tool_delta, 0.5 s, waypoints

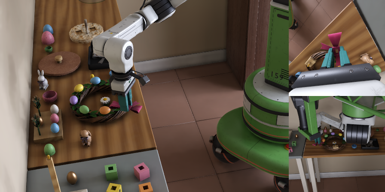R -139 1023 1332, 0 100 0, -35 0 -94, 22. Base. Camera 1117, -4 60 80, 100 7 0

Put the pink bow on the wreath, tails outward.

R449388502501500590499 B500500501
